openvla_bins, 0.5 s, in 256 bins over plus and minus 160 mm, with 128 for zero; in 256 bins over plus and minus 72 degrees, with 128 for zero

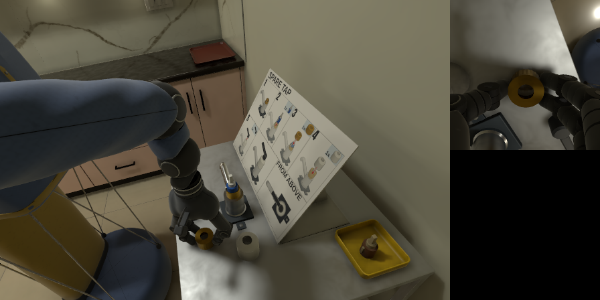R -51 213 593, 12 77 63, -95 -9 29, 37, tips 0 -31 176, 15 28 178, -15 29 178. Base. Camera 561, -12 -76 -63

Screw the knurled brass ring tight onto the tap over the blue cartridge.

121 83 91 126 112 116 37 128 131 127 128 126 127 128 126 127 128 128 128
